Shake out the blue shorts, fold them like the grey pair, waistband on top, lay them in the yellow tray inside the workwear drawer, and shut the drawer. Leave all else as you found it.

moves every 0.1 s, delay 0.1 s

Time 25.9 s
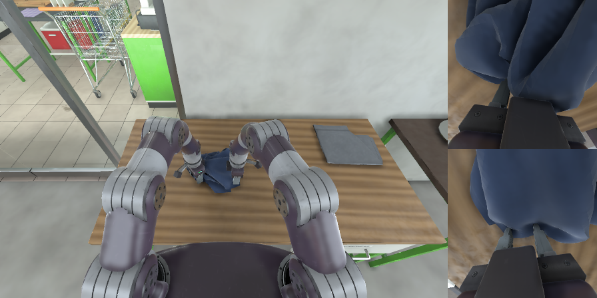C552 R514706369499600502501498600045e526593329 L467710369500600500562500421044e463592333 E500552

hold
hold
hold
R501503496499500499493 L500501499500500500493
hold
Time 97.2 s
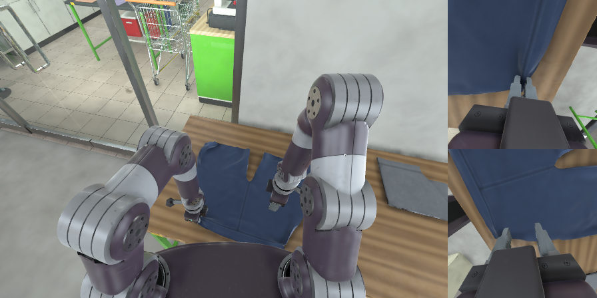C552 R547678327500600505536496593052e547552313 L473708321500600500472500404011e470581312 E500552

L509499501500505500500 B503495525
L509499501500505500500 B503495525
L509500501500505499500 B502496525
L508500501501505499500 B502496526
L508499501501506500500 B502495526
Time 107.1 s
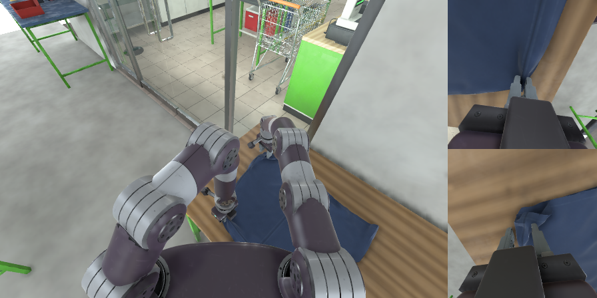C552 R553704404511599509561501421039e546610339 L500708321500600500428500431011e494581313 E500552

R500514499
R499508499
R499502499
hold
hold
hold
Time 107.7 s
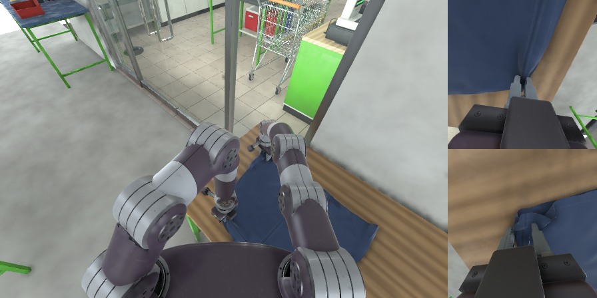C552 R553709404511599510562501421039e546616339 L500708321500600500428500431011e494581313 E500552

R499500499501500500493
hold
hold
hold
R500500499500500500493
hold
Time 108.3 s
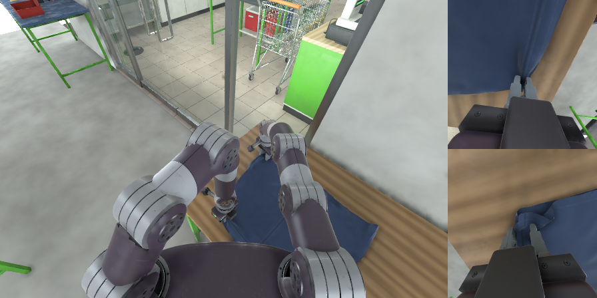C552 R553709404511599511562502421032e546615339 L500708321500600500428500431011e494581313 E500552

hold
R499500499500500500493
hold
hold
hold
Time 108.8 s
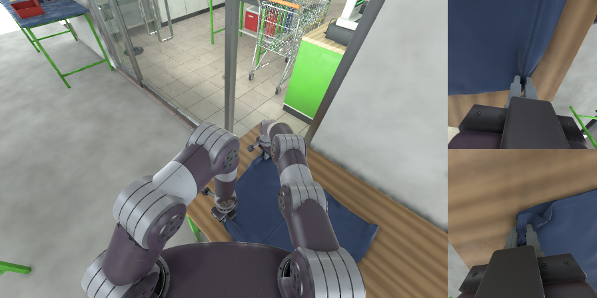C552 R553709404511599510562501421019e546616339 L500708321500600500428500431011e494581313 E500552

R499499499500500500493
hold
R500500499
hold
R500500499501500500494
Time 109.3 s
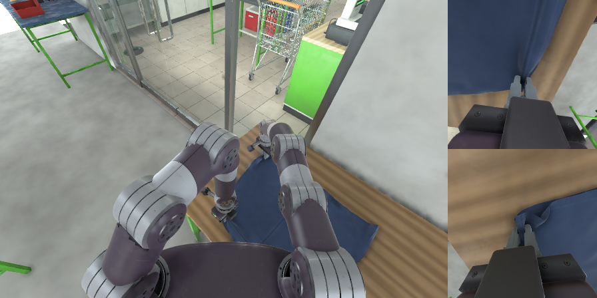C552 R553709404511599510562501421013e546616339 L500708321500600500428500431011e494581313 E500552

hold
R499500499500500500500
hold
R499500499500500500495
hold
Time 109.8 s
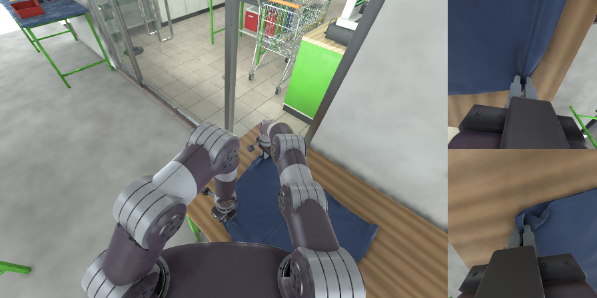C552 R553709404511599510562501421004e546616339 L500708321500600500428500431011e494581313 E500552

hold
hold
hold
R500500499500500500490
hold
hold
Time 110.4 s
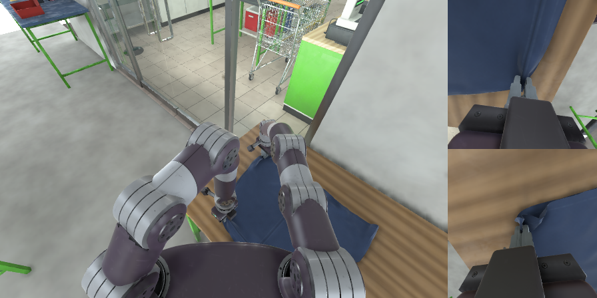C552 R553709404511599510562501421004e547616339 L500708321500600500428500431011e494581313 E500552

R501489498502500500500 L500496499501500500500
R504478498 L501493499501500501500
R506471497503500500500 L502491498502500502500
R506470496503500500500 L502491498502500502500
R507468496503500500500 L503490498502500502500
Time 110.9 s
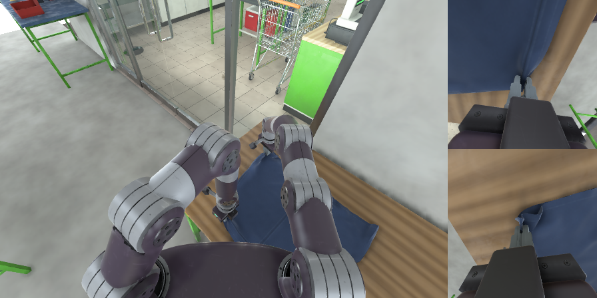C552 R555699403511598514562505421004e548602339 L501704321498600503428500431011e494578309 E500552

R508468495502500500500 L502490498502500502500
R510468494503500500500 L502490499
R510468494504499500500 L502490499502500502500
R511468493504498501500 L503490498502500502500
R512469491504497501500 L503489498502500502500
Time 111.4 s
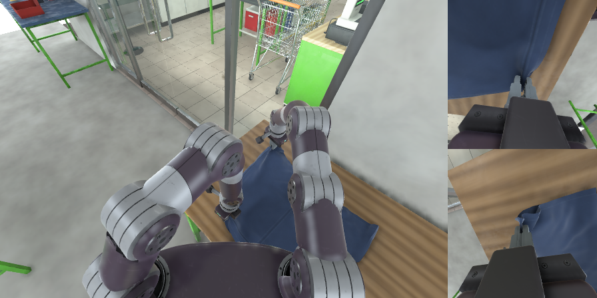C552 R560685401510597520562510422004e550587335 L502700321495600506428500431011e495574306 E500552

R512470489504497501500 L502489498502500502500
R513471488503497501500 L501490498502500502500
R513473487503498501500 L502491499502500502500
R513474487504498501500 L502491499
R513476487504498501500 L502491499501500501500
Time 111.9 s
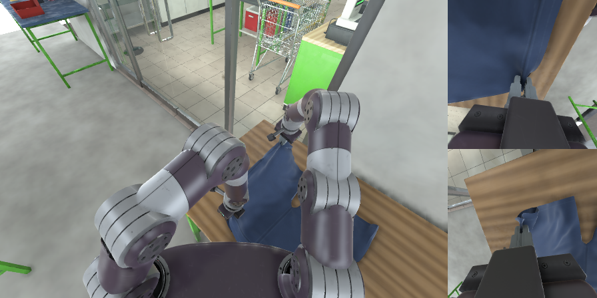C552 R567671395507596527566516426004e555571328 L504695321491599509428500431011e495571302 E500552

R512479488503498501500 L501492498502500501500
R507487492501498501500 L501495499
hold
R500498500500500500500
hold
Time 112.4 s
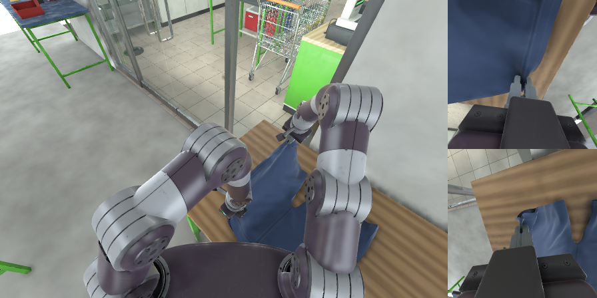C552 R571664391504595531568520429004e558563322 L505692321490599511428500431011e495568300 E500552

hold
hold
L498499498
L498499498
L498499498
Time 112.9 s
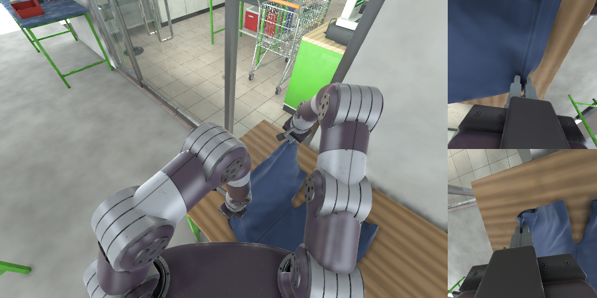C552 R571664391505595531568520429004e558563322 L504692320490599511428500431011e495568300 E500552

hold
R499498499
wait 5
B497498500
B490493500
B481485500
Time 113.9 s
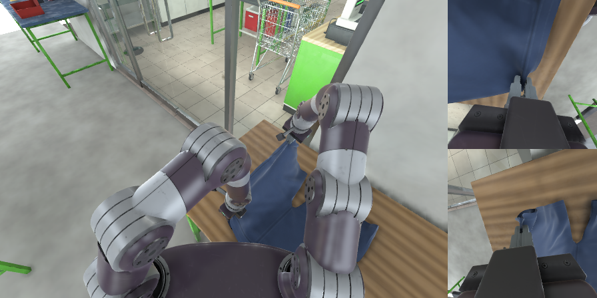C552 R571664391505595531568520429004e558563322 L505692320490599511428500431011e495568299 E500552

B472478500
B464471500
B457466500
B452462500
B449460500
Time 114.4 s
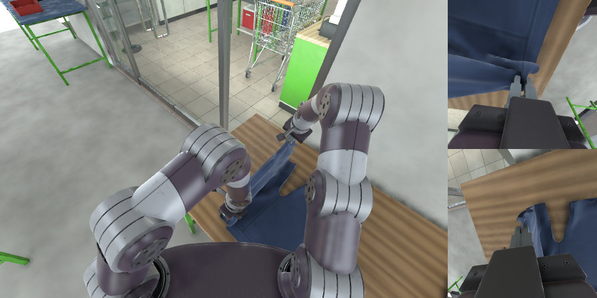C552 R571664390505595531568520429004e560563319 L504692320490599511428500431011e497568296 E500552

B447459501
B448460501
B451462500
R498499500 B456466500
B462471500
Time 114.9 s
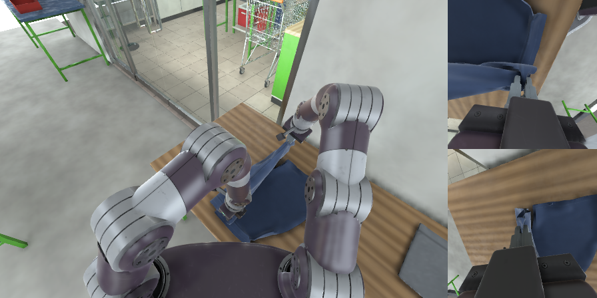C552 R571664391504595531568520429004e558563323 L504692321490599511428500431011e495568300 E500552

B470477500
B479483500
B488491500
hold
hold
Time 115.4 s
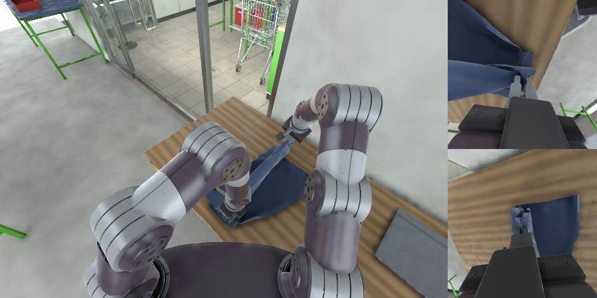C552 R570664392504595531568520429004e557563324 L504692321490599511428500431011e494568301 E500552

hold
hold
hold
hold
hold
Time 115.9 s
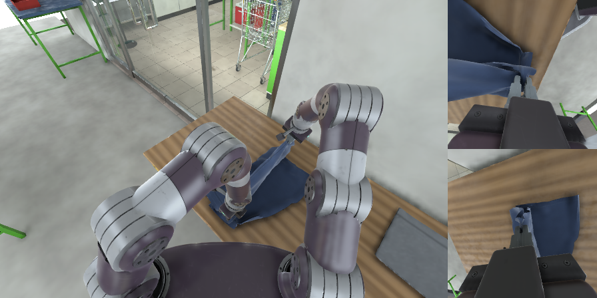C552 R571664391505595531568520429004e558563322 L504692320490599511428500431011e495568299 E500552

hold
hold
hold
hold
hold
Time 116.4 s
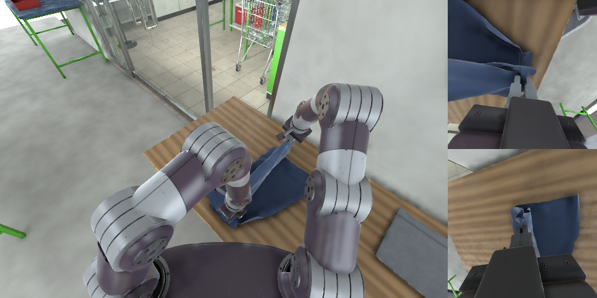C552 R571664391505595531568520429004e558563322 L504692320490599511428500431011e495568299 E500552

hold
R505503495501500501500 L500500500502500501500
R511508490503500503500 L500501501503500503500
R514510488504500504500 L501501502504500504500
R515511487503499505500 L501501502504500504500
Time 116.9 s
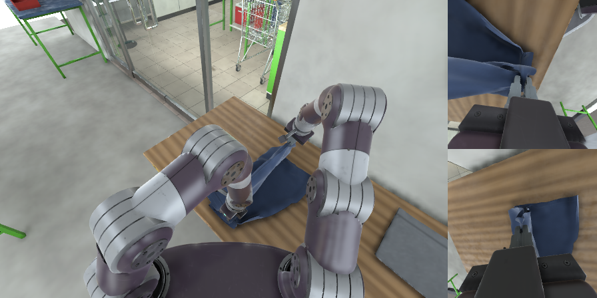C552 R573666389503595532567522429004e561563322 L505693321488598513428500431011e496569298 E500552

R516512487503499505500 L501502502504500504500
R516513487504500505500 L500503502505500504500
R515514486504500504500 L500503502505500504500
R515515485504500505500 L501502502505500504500
R515515486504499505500 L501503501505500505500
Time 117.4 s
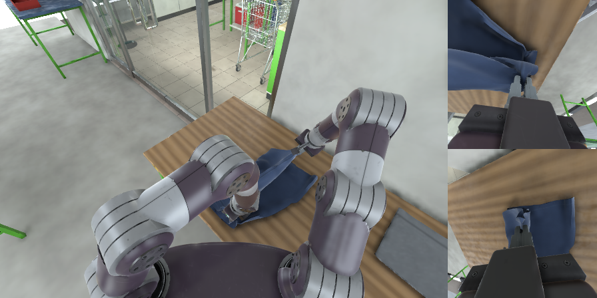C552 R581673383494592538565533432004e570566321 L505694322481596520428500431011e498573296 E500552

R515516486504499505500 L501504502506500505500
R515516486504499505500 L501504502506500504500
R514516486505499505500 L501504501505500504500
R513517486505498505500 L501504500505500504500
R512518486505497504500 L501505501505500505500
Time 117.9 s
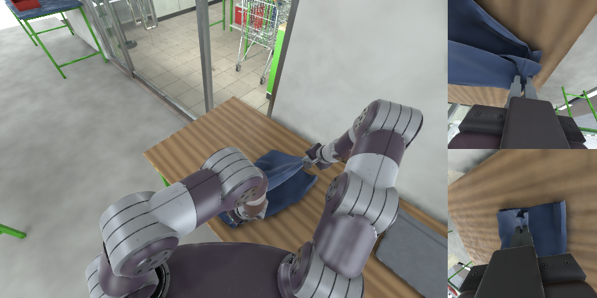C552 R591683375484587546562545436004e583574319 L506697324472591530428500431011e503579293 E500552

R512518486505497504500 L501506500505500505500
R511518487505497504500 L501506500505500504500
R511518487505497504500 L501506499505500504500
R510517488505498504500 L501506499505500504500
R509517488505498504500 L501506499505500504500
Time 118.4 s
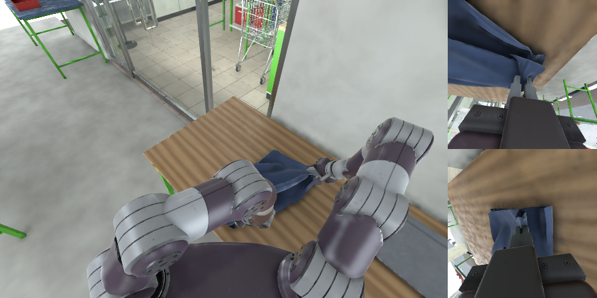C552 R596693369475582551562554443004e592583317 L507700324465586537428500431011e507585291 E500552

R508517488505497503500 L500506499504500504500
R508516489504497503500 L501506499504500503500
R507514491504498503500 L501505498504500503500
R504508494 L499503498
hold
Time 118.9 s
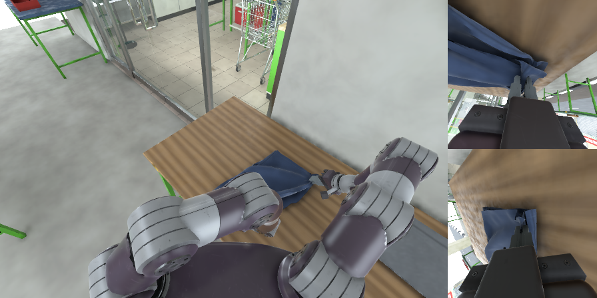C552 R601702364467576556560562451004e601595313 L507704324459580543428500431011e511591288 E500552

hold
hold
hold
hold
R499499500 L503500493498500498500
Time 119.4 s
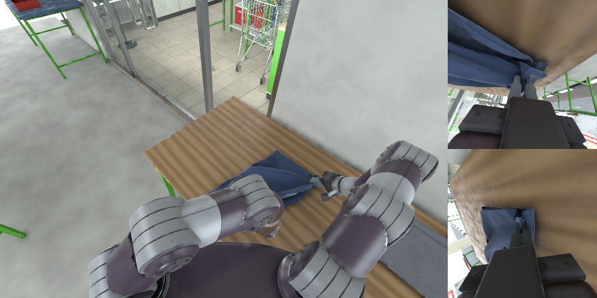C552 R601703363467576556560563451004e602595312 L507704324459580544428500431011e511592288 E500552

R498500500 L506500487496500496500
L507500485495500496500
R497500499 L507500486495500496500
L505500491497500497500
hold
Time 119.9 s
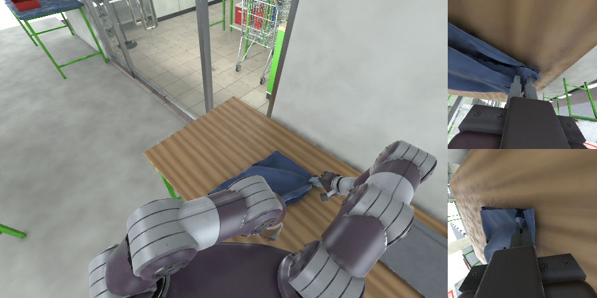C552 R601704364467576556560563451004e602596313 L511704318464585539427500431011e512589287 E500552

hold
hold
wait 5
R499498499500500500529 L499499499500500500525
hold
hold
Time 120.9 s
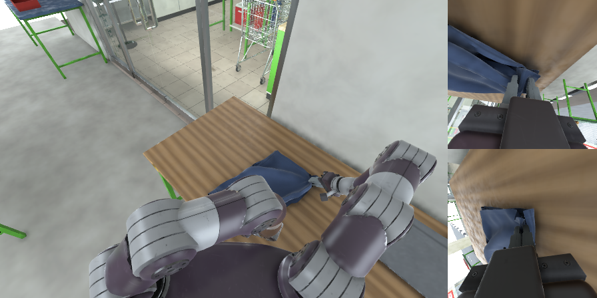C552 R601703364467576556560563451033e601596313 L511704318464585538427500431036e511589286 E500552

hold
hold
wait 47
R506488491499500499500 L501494497498500497500
R512477484498500498514 L503489495495500495500
R512473483498499496500 L504486494494500494500
